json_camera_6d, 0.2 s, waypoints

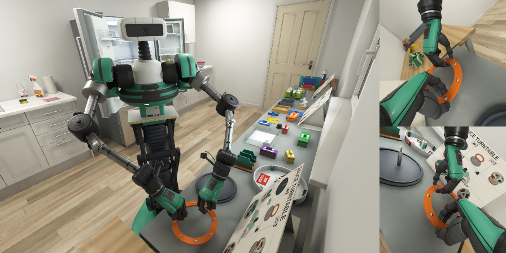R -55 349 701, 2 90 44, 96 9 -25, 17, tips 15 30 124, 23 62 125, 6 62 125, -9 40 60, -21 40 54. L 70 329 729, 5 90 44, 69 -35 63, 17, tips 15 -30 124, 24 -62 125, 7 -62 126, -10 -40 59, -21 -40 54. Base. Camera 674, -4 -90 -43
{"right": {"position": [-0.055, 0.349, 0.701], "rotation": [0.264, -0.429, 0.864, 0.964, 0.094, -0.248], "gripper": 0.017, "thumb": [0.015, 0.030, 0.124], "index": [0.023, 0.062, 0.125], "middle": [0.006, 0.062, 0.125], "ring": [-0.009, 0.040, 0.060], "little": [-0.021, 0.040, 0.054]}, "left": {"position": [0.070, 0.329, 0.729], "rotation": [-0.720, -0.276, 0.637, 0.692, -0.349, 0.631], "gripper": 0.017, "thumb": [0.015, -0.030, 0.124], "index": [0.024, -0.062, 0.125], "middle": [0.007, -0.062, 0.126], "ring": [-0.010, -0.040, 0.059], "little": [-0.021, -0.040, 0.054]}, "base": [0.000, 0.000, 0.000]}

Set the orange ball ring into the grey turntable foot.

{"right": {"position": [-0.039, 0.298, 0.714], "rotation": [0.276, -0.433, 0.858, 0.961, 0.105, -0.256], "gripper": 0.002, "thumb": [0.017, 0.048, 0.118], "index": [0.022, 0.051, 0.122], "middle": [0.006, 0.053, 0.122], "ring": [-0.010, 0.041, 0.058], "little": [-0.021, 0.040, 0.053]}, "left": {"position": [0.088, 0.279, 0.740], "rotation": [-0.707, -0.289, 0.645, 0.706, -0.346, 0.618], "gripper": 0.003, "thumb": [0.017, -0.048, 0.118], "index": [0.022, -0.051, 0.121], "middle": [0.006, -0.051, 0.121], "ring": [-0.010, -0.040, 0.058], "little": [-0.021, -0.041, 0.052]}, "base": [0.000, 0.000, 0.000]}
